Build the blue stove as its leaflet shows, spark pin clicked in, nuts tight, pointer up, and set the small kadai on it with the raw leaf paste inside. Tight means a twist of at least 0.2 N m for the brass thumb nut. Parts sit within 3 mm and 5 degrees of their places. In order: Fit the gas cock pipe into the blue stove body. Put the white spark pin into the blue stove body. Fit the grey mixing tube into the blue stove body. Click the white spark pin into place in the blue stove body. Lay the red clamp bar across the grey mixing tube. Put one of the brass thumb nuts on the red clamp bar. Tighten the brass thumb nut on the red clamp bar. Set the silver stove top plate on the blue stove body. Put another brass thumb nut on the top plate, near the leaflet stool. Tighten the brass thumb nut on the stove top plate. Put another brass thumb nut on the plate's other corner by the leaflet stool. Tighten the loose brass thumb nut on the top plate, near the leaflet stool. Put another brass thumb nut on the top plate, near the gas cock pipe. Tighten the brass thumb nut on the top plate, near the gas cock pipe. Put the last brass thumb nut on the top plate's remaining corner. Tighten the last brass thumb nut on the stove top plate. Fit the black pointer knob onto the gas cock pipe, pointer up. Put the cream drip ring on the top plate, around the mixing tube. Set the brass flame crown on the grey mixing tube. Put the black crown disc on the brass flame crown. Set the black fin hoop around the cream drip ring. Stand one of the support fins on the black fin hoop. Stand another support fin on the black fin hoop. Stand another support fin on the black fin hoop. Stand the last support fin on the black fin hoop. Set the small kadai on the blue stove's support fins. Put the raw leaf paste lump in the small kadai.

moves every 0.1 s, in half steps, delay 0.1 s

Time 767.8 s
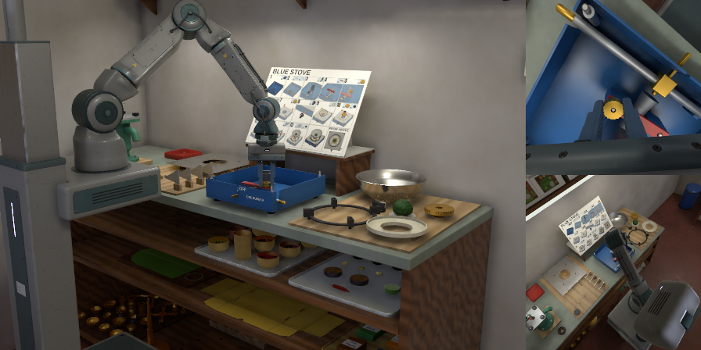C513 R503613683500600500400500504023e444489695

R501498496499554499500
R501498496497554500500
R501498496497552500500
R501498496499552499500
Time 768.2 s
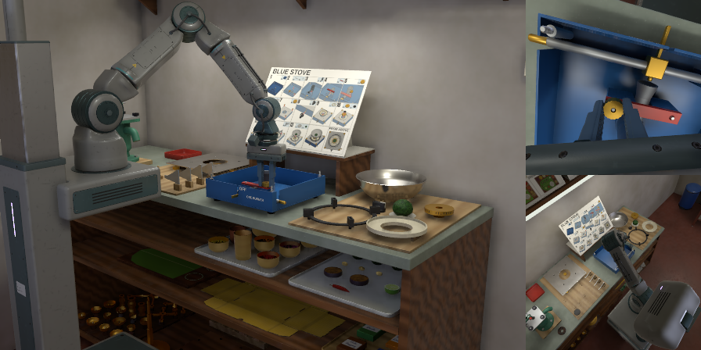C513 R502613683500600500409500541023e443491699

R501498496499554499500
R501498496500554500500
R501498496500554500500
R503498497499550499500
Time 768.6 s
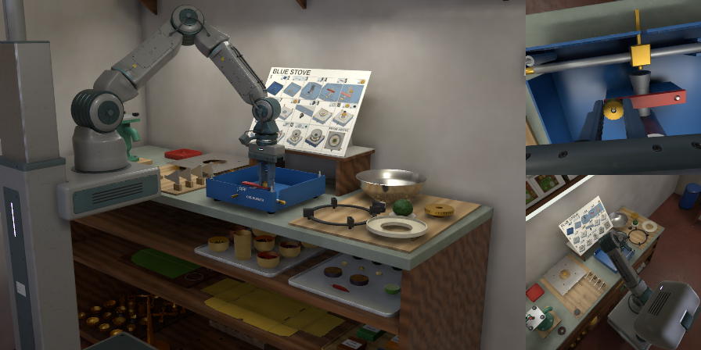C513 R502613683500600501430499571024e442493703

R504498498499534499500
hold
hold
hold
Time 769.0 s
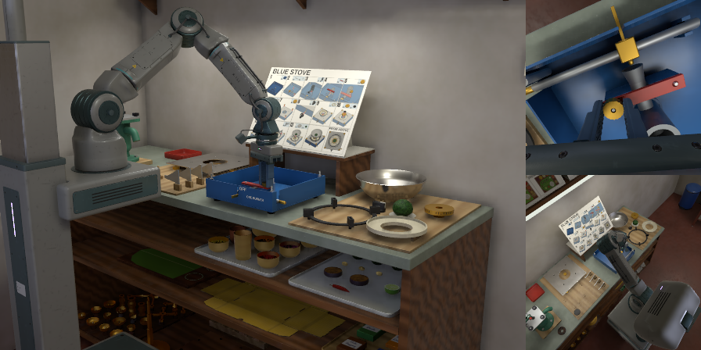C513 R502613683500600500445500583025e441495705

R503498497499516499500
R503498497499530499500
R503500497499524499500
hold
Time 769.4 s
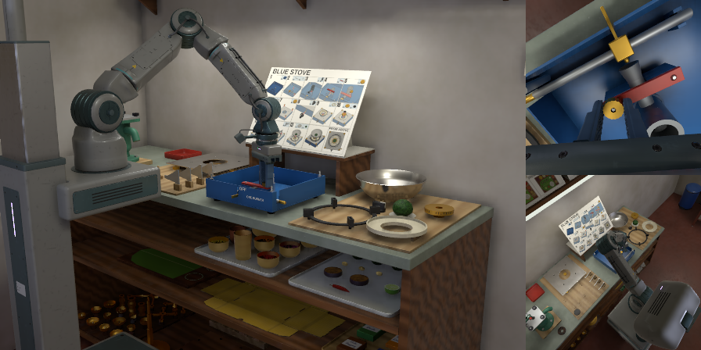C513 R502613683500600500456500590025e441495706

hold
R500500500500500500500
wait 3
R501500499500500500514
R501500499500500500511
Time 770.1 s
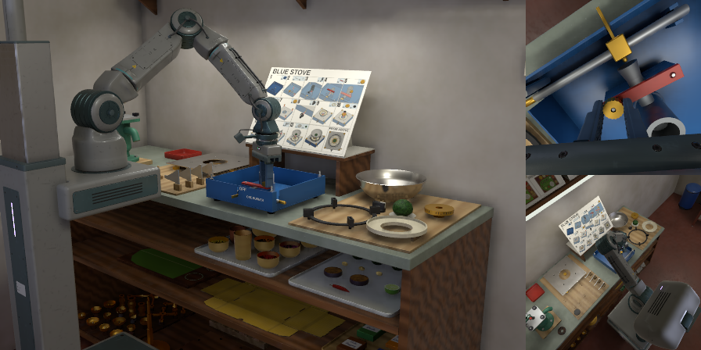C513 R502613683500600500457500591025e441495707

hold
hold
R499500501500496500500
R499500499500464500500
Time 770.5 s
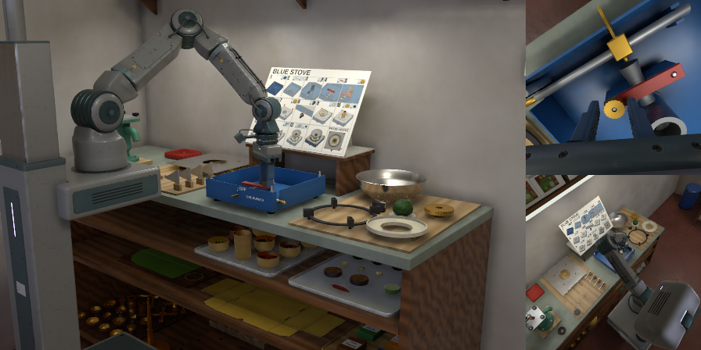C513 R503613683500600500457500590036e441496707

R500500497500420500500
R501500496500394500500
R501500499501388501500
R499498501501386501500
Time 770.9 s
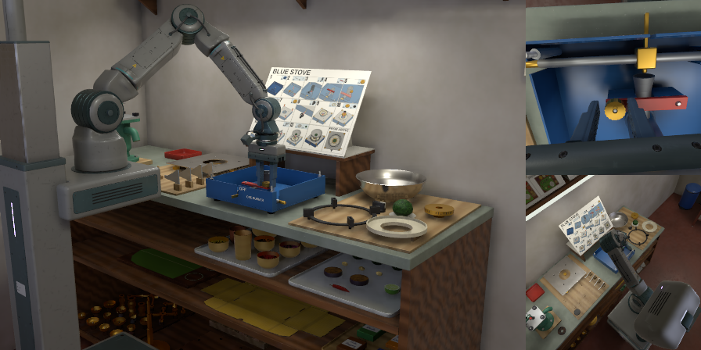C513 R503613683500600500415500553036e442492702

R500498500500386500500
R500500500500386500500
R500500500501388501500
R500500500501388501500
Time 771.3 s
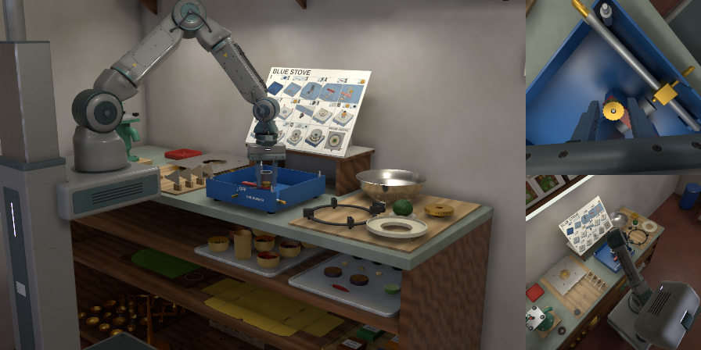C513 R503613683500600500403500474036e445488693

R499498501501386501500
R499500501501386501500
R500500500501390501464
R500500500500424500500
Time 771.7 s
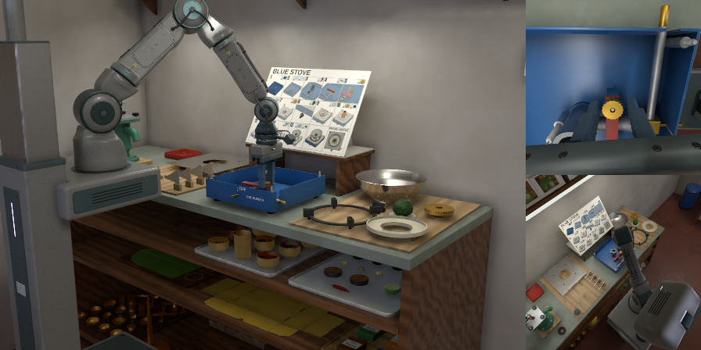C513 R502613683499600500452500412036e447486684

R501498501500468500500
R499500499500494500500
R499500499500502500500
R499500499500526500500
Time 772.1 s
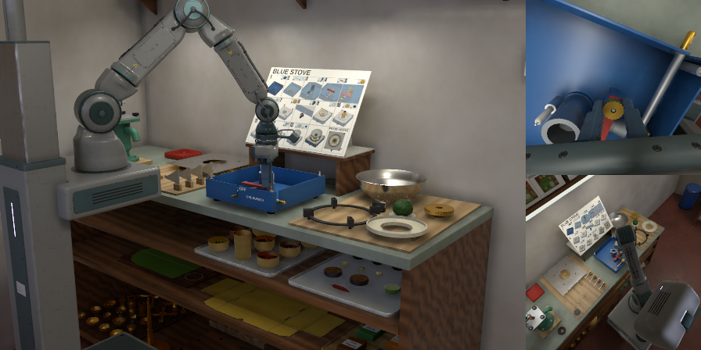C513 R503613683500600500474500403025e448485681

R499500499500554500500
R500500500500550500500
hold
hold
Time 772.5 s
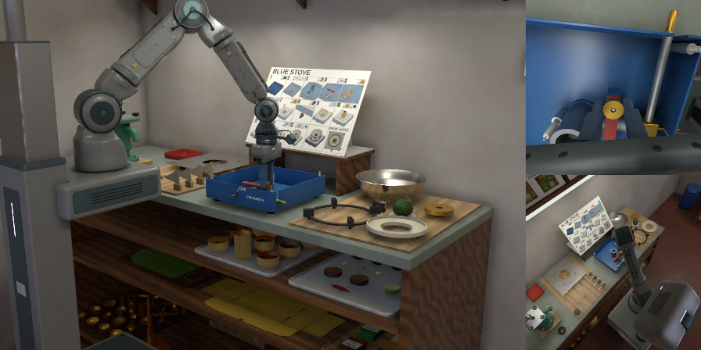C513 R503613683500600500449500414025e447486683

R501500499500522500500
R501500499499542499500
R499500499499550499500
R497500500500550500500
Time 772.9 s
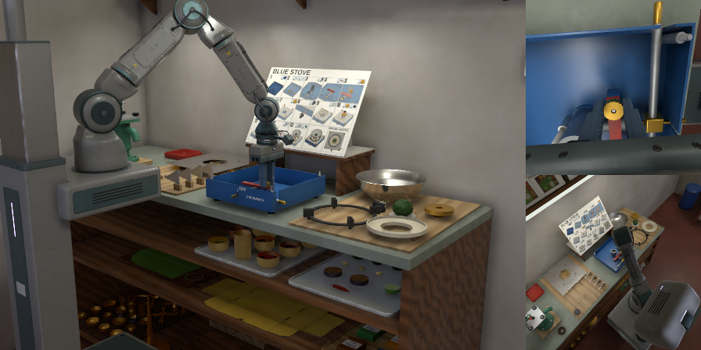C513 R503613683500600500434500425024e447486685

R497500500499554501500
R500500500499552501500
R500500500500538500500
R500500500500526500500
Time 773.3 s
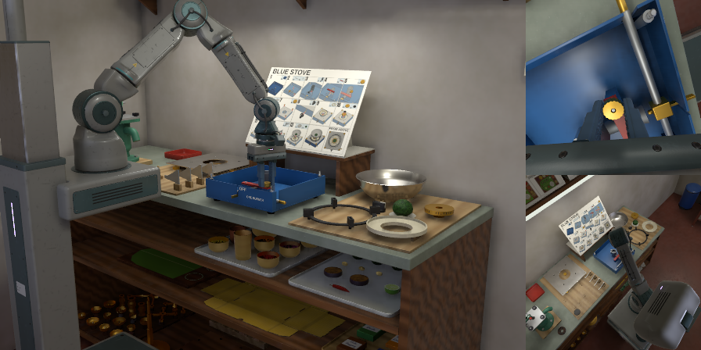C513 R503613683500600500412500452025e446487689

R501500499500520500500
R500500500500518500500
R500500500500516500500
R500500500500520500500
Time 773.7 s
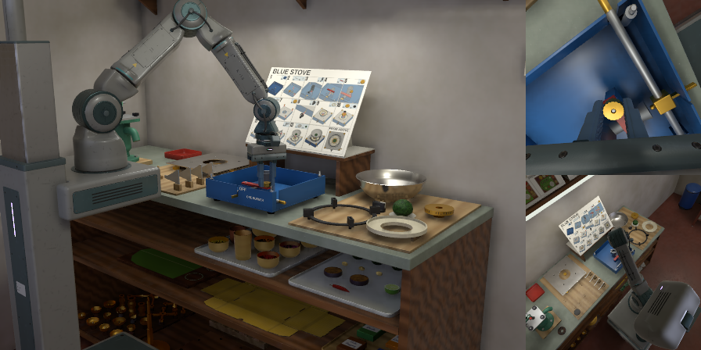C513 R503613683500600500406500465025e445488690

R500500500499532499500
R500500500499544499500
R500500500500550500500
R501500499500550500500
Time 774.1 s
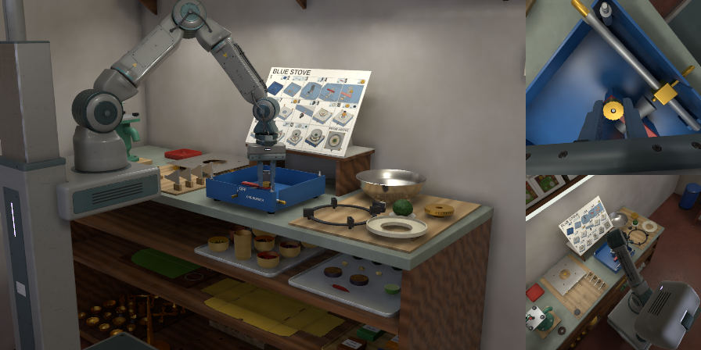C513 R503613683500600500401500489024e445488693

R501500499500550500500
R501500501500550500500
R501500501500540500500
R503500500499528499500
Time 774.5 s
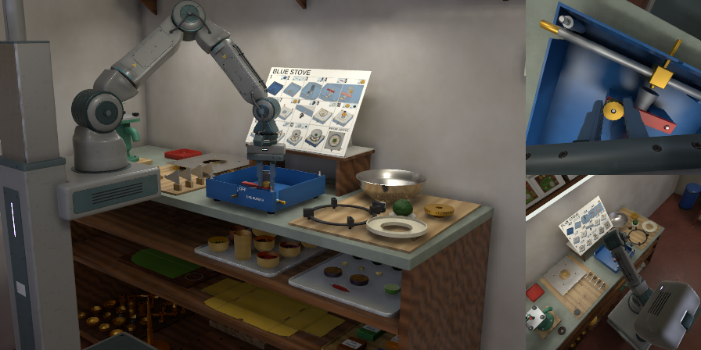C513 R502613683499600500403499523025e444490697

R503500500499520499500
R503500500500518500500
R503500500500516500500
R503500500500518500500
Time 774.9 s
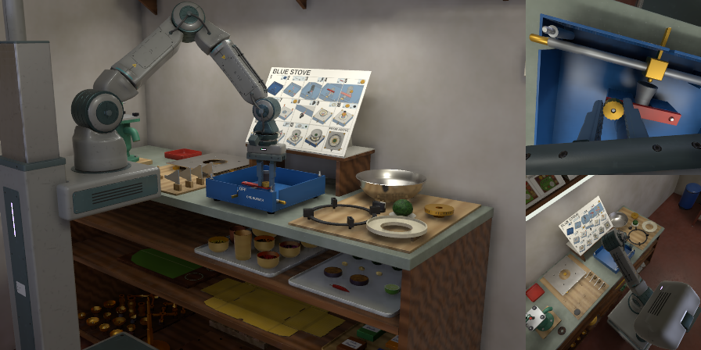C513 R502613683499600500407499537025e443491699

R503500500499532499500
R503500500499544499500
R501500499499550499500
R503500497501550499500
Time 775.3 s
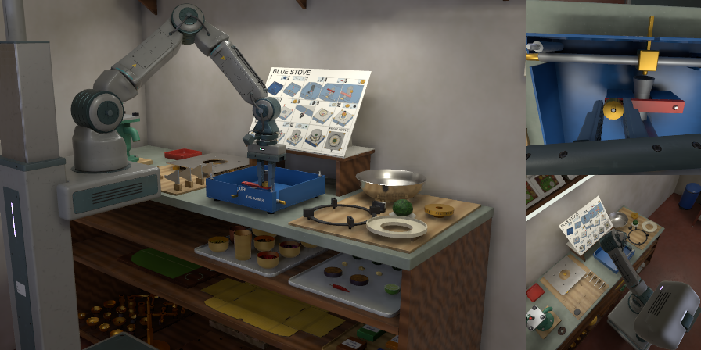C513 R502613683499600500419500558024e442492701

R503500497499550499500
R504500498499548499500
R504500498499534499500
hold
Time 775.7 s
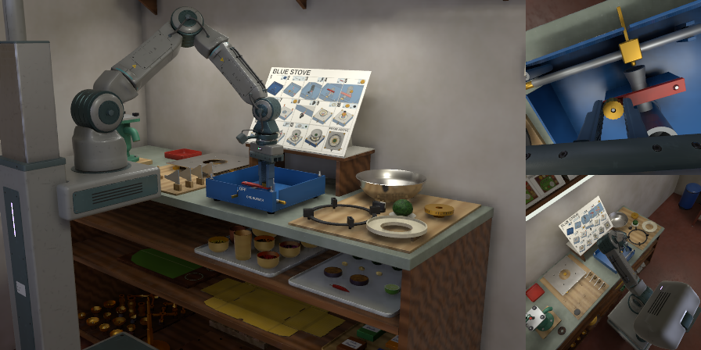C513 R502613683499600500443500582025e441494705

hold
hold
R503500497500502500515
R503500497500502500511
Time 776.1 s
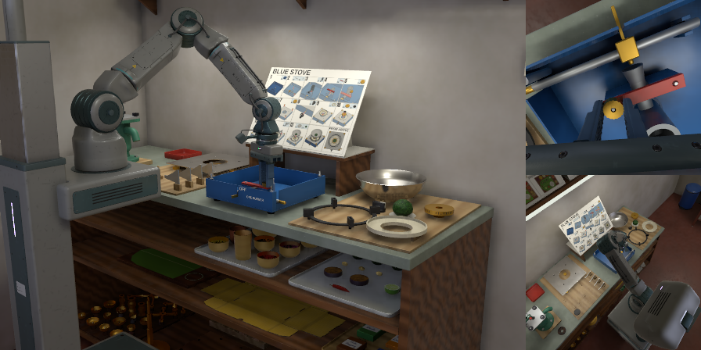C513 R502613683500600500445500583025e441495705

R501500499500500500500
hold
R499500501500474500500
R499500499500428500500
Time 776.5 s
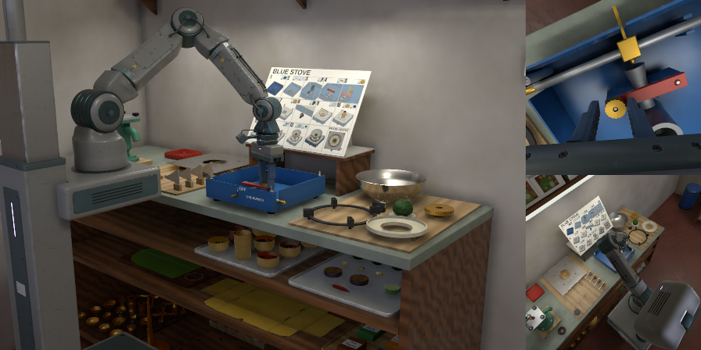C513 R503613683500600500444500583036e442495705

R499500499500394500500
R500500500501382501500
R499500501501380501500
R500498500503380500500
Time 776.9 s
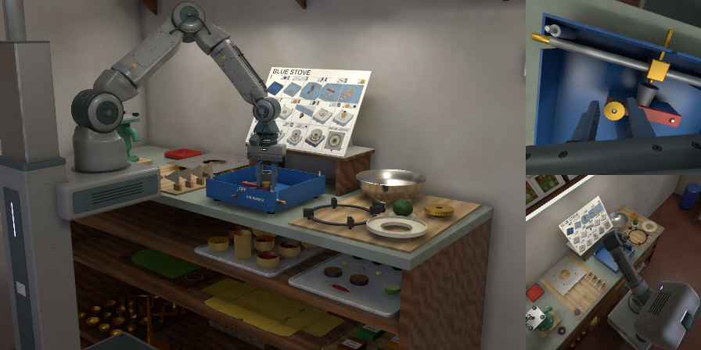C513 R503613683499600500403500524036e443491698

R500498500503380500500
R500500500500380500500
R500500500500380500500
R500500500501380501500
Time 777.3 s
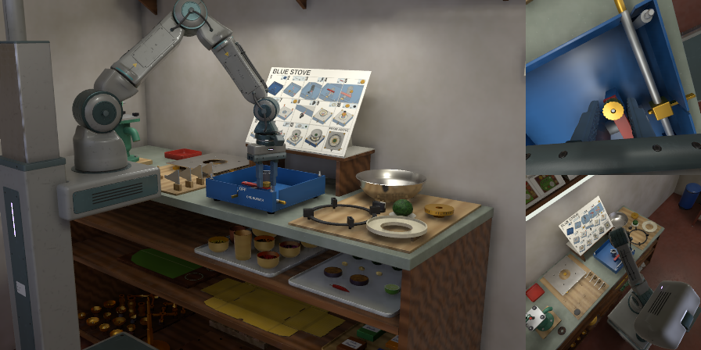C513 R503613683500600500419500441036e446487689

R500500500501380501500
R501500501501380501500
R499498501500382500500
R500500500500382500500
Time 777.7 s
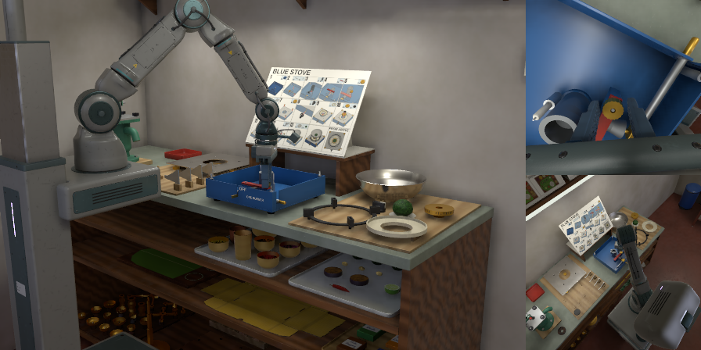C513 R503613683500600500492500400036e448485680

R499500501501380501500
R500500500501380501500
R500500500501380501500
R500500500503380500500
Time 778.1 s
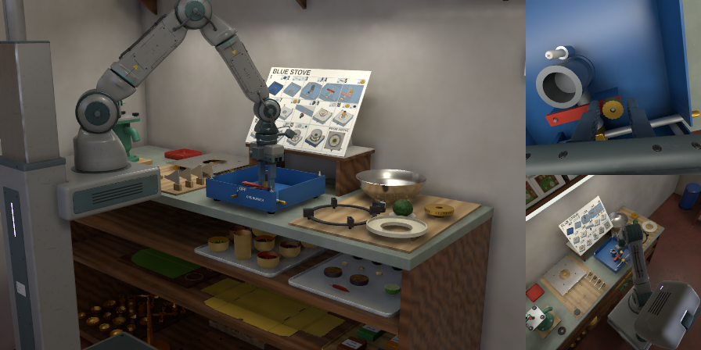C513 R503613683500600500570500429036e450484671

R500500500503406500464
R500500500500454500500
R500500500499488499500
hold
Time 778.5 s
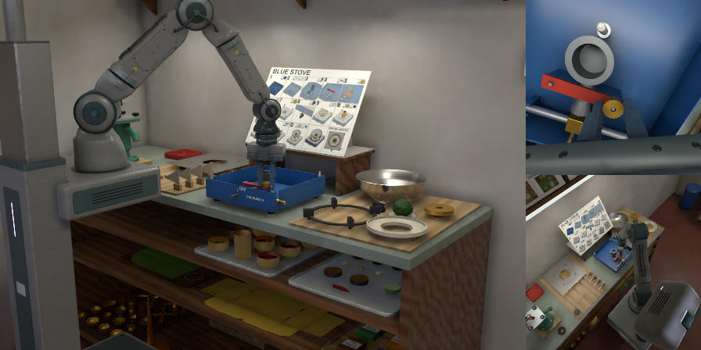C513 R503613683500600500597500474025e452484664

R501500501500518500500
R501500501500548500500
R500500500500554500500
R500500500500532500500
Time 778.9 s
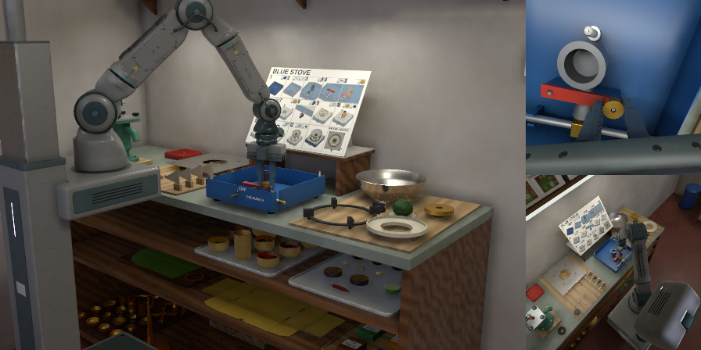C513 R503613683500600500590500456025e452484665

hold
R500500500
hold
R500500500500512500500
R500500500500532500500
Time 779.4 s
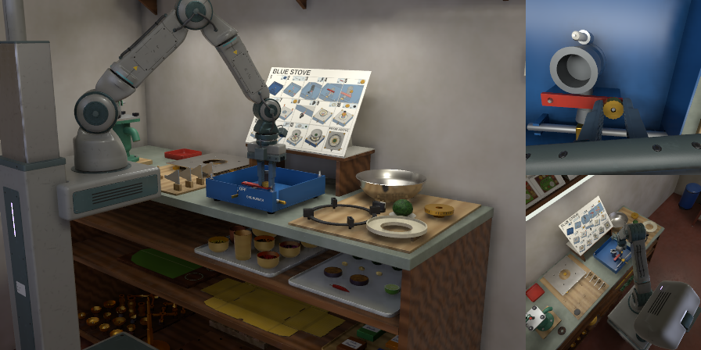C513 R503613683500600500586500449024e451484667

R500500500500546500500
R500500500500552500500
R500500500500552500500
R500500500500496500500
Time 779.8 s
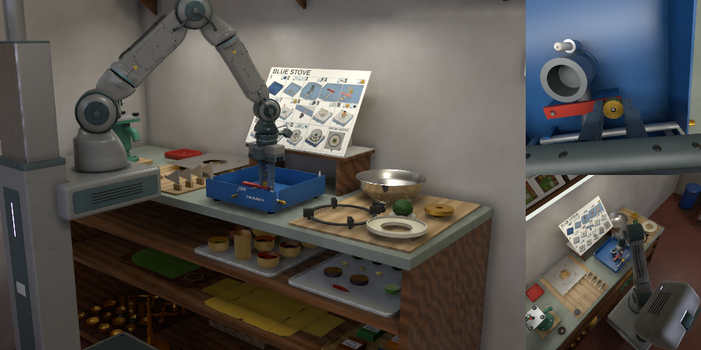C513 R503613683500600500569500427024e451484670

hold
hold
hold
hold
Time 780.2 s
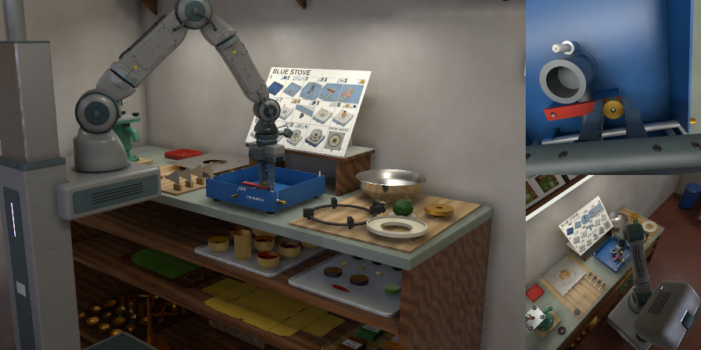C513 R503613683500600500570500428024e451484669

R500500500500516500500
R500500500500528500500
R500500500500524500500
hold
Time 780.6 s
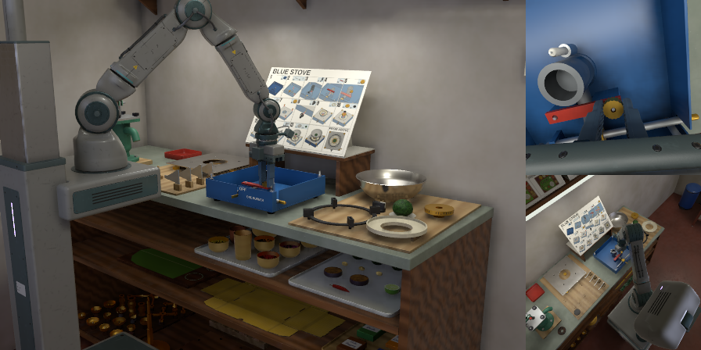C513 R503613683500600500563500423024e451484670

hold
R500500500500518500500
R500500500500530500500
R500500500500524500500
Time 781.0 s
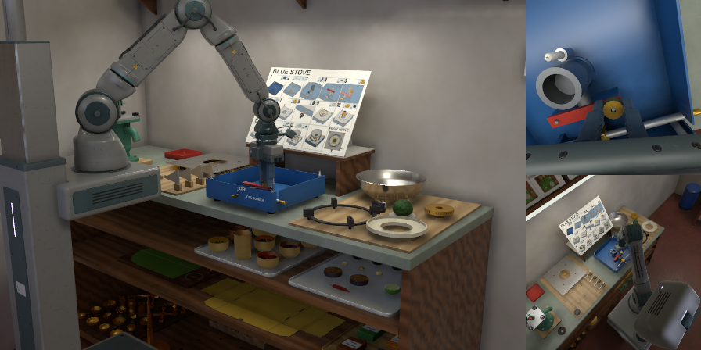C513 R503613683500600500557500418025e450484671

R500500500500512500500
hold
hold
R500500500500516500500
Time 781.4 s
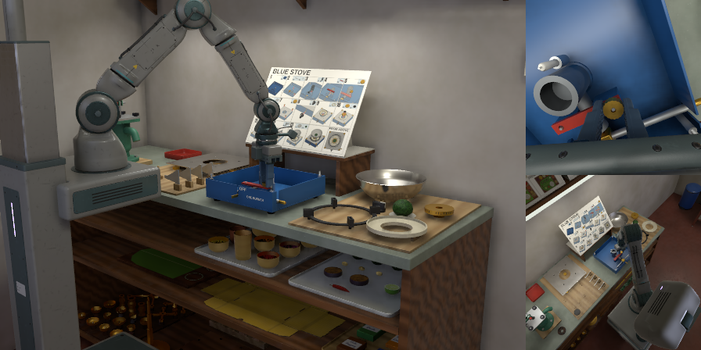C513 R503613683500600500548500412025e450484672

R500500500500528500500
R500500500500524500500
hold
hold
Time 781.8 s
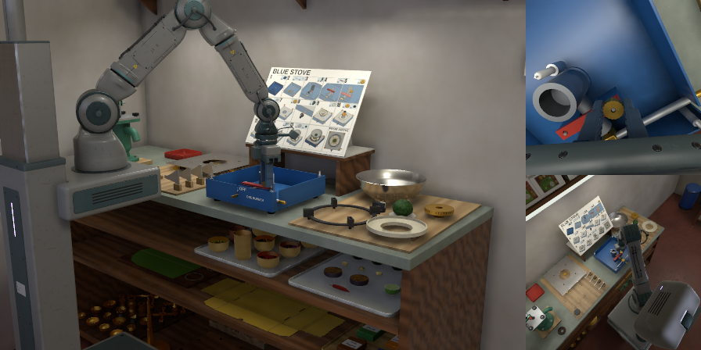C513 R503613683500600500536500407025e450484673

R500500500500516500500
R500500500500528500500
R500500500499524501500
hold
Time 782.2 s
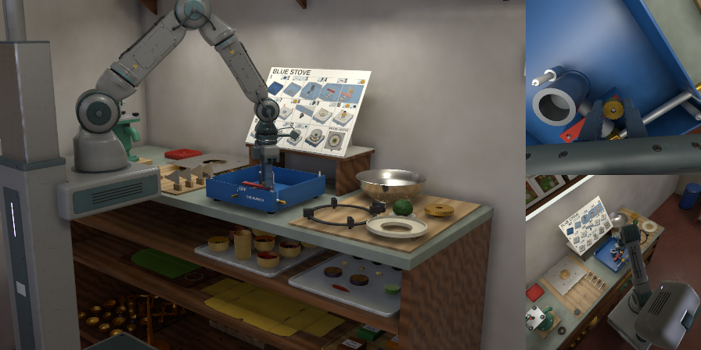C513 R503613683500600500526500403025e449484675

R500500500500502500500
hold
hold
R500500500500500500514
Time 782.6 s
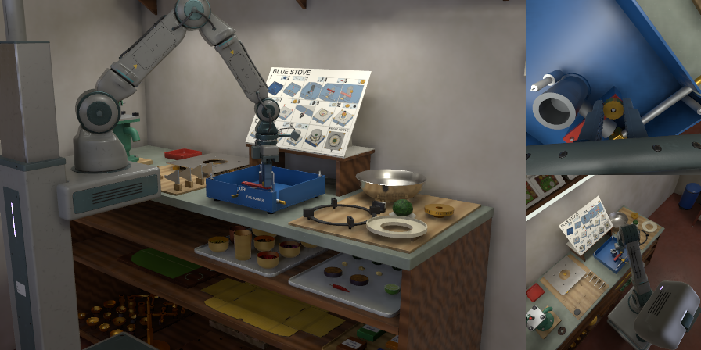C513 R503613683500600500521500402024e449484675

R500500500500500500512
hold
hold
R500500500500494500500
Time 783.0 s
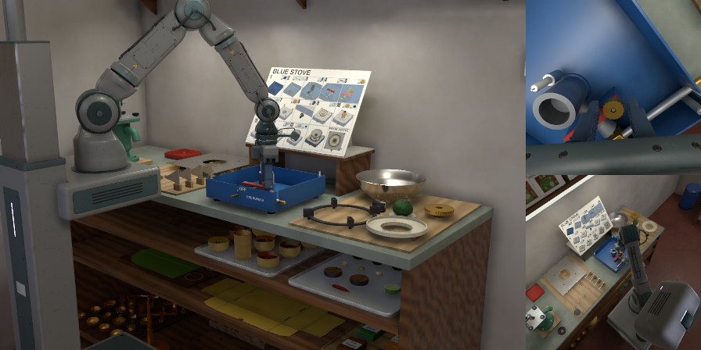C513 R503613683500600500521500402036e449484675

R500500500500460500500
R500500500500422500500
R499500499501402499500
R500500500501398499500
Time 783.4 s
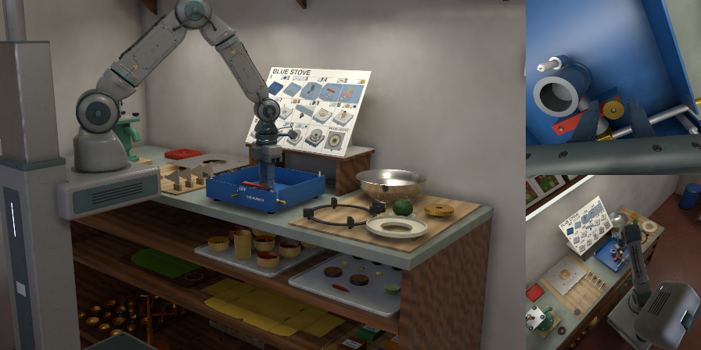C513 R503613683500600500555500416036e450484673

R500498500501398501500
R500498500500404500464
R500500500500440500500
R499500501500476500500
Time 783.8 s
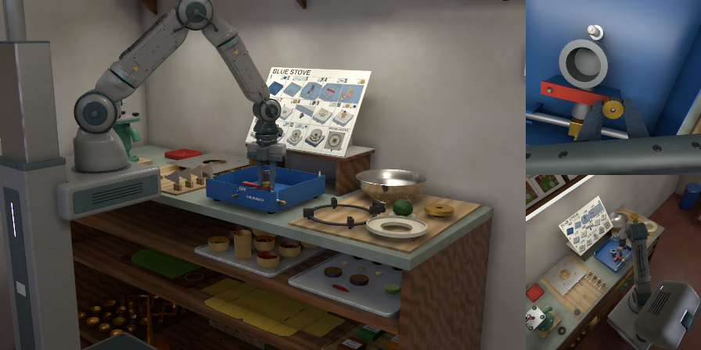C513 R503613683500600500596500471025e452484665

hold
R500500500500506500500
R500500500500532500500
R500500500500556500500
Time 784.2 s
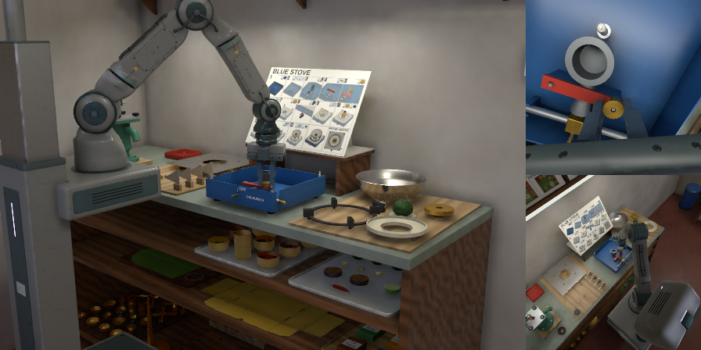C513 R503613683500600500596500472025e452484664

R500500500500546500500
hold
hold
hold
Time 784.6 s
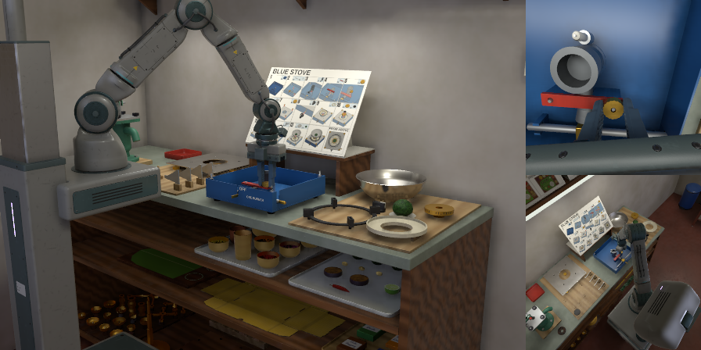C513 R503613683500600500586500449024e451484667

R500500500500522500500
R500500500500542500500
R500500500500552500500
R500500500500552500500
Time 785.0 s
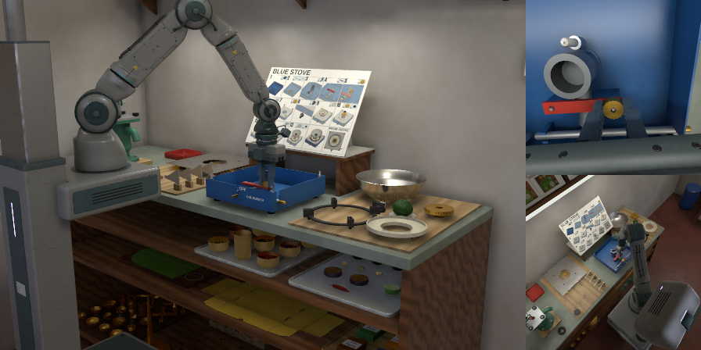C513 R503613683500600500575500434024e451484668

R499500499500554500500
R500500500500552500500
R500500500499540501500
R500500500499528501500
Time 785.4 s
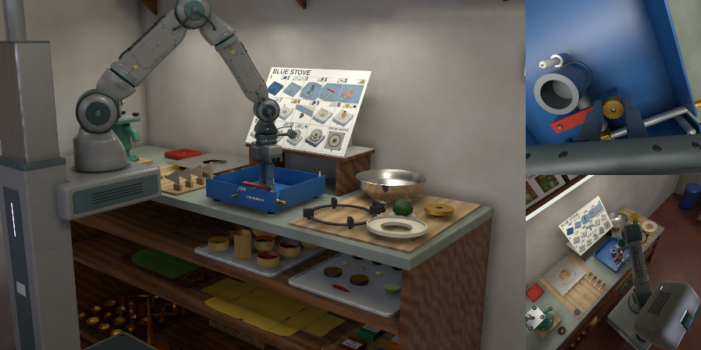C513 R503613683500600500547500412025e450484672

R500500500500520500500
R500500500500518500500
R500500500500518500500
R500500500500520500500
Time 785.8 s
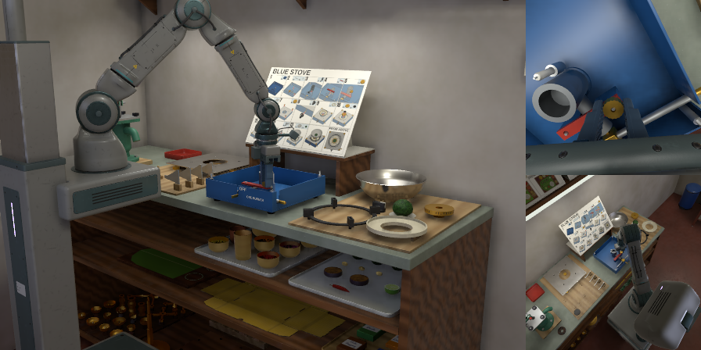C513 R503613683500600500534500406025e450484674

R500500500500532500500
R500500500500546500500
R500500500500552500500
R500500500500552500500
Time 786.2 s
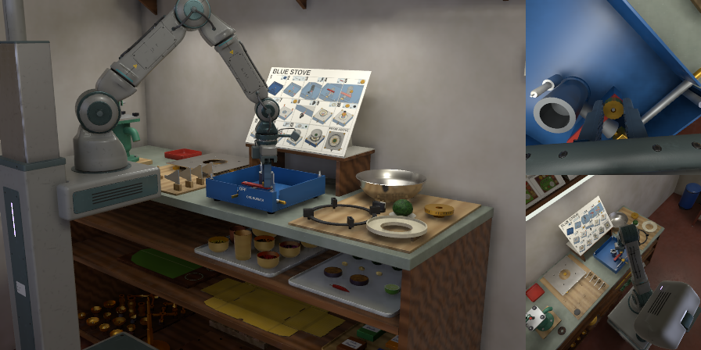C513 R503613683500600500508500400024e449484676

R499500499500552500500
R499500499499552499500
R500500500497540500500
R500500500500528500500
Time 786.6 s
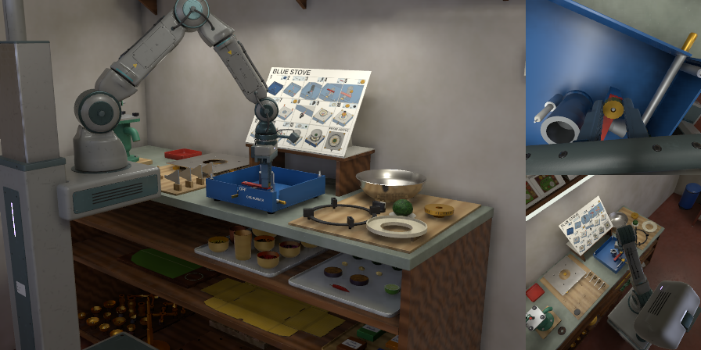C513 R503613683500600500473500404025e448485680

R500500500500520500500
R500500500500518500500
R500500500500518500500
R500500500500520500500
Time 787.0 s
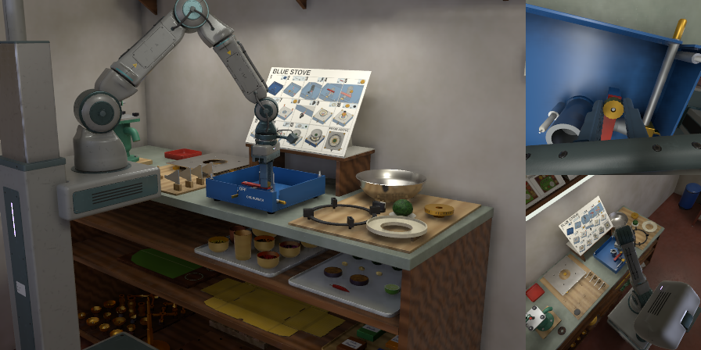C513 R503613683500600500460500408025e447485682

R500500500500532500500
R500500500500544500500
R501500499500552500500
R501500499500552500500
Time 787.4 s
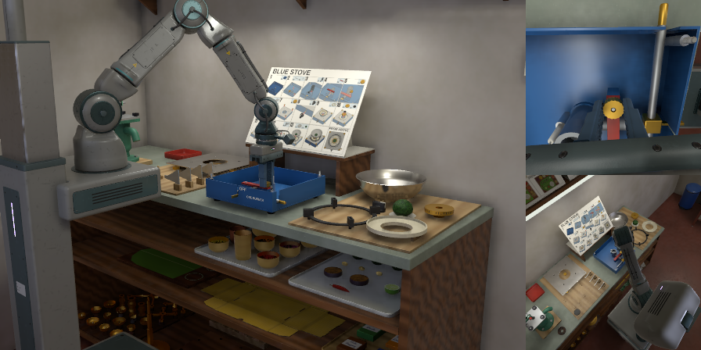C513 R503613683500600500438500421024e447486684

R500500500500552500500
R499500501499554501500
R500500500499556501500
R501500499499554499500
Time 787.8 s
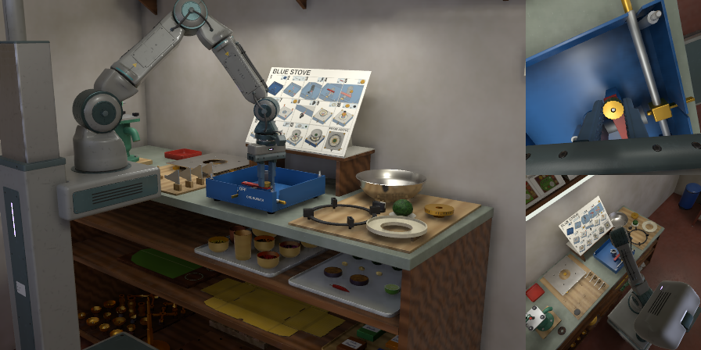C513 R503613683499600500414500450025e446487688

R500500500499554499500
R499500501500552500500
R500500500500552500500
R501500499500552500500
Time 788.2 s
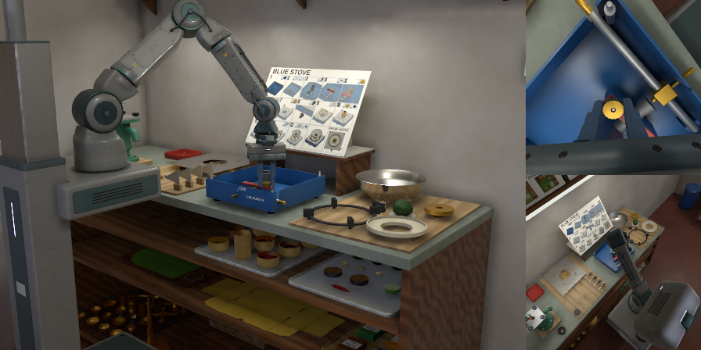C513 R503613683500600500401500486024e445488692

R500500500500552500500
R501500501500554500500
R501500499499554499500
R501500499499554499500
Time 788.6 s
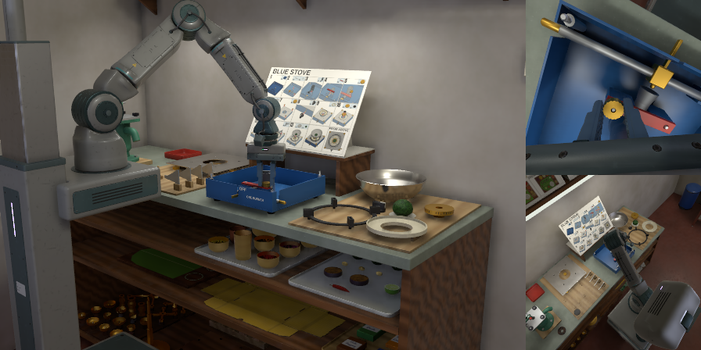C513 R502613683500600501403500523025e444490696

R501500499500554500500
R503500500500554500500
R503500500500554500500
R503500500499552499500
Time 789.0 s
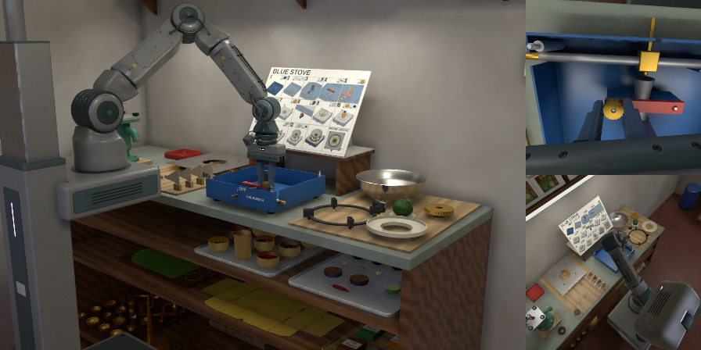C513 R502613683500600501418499558025e443492700

R501500499499552499500
R501500499499548499500
R501500499500534500500
hold
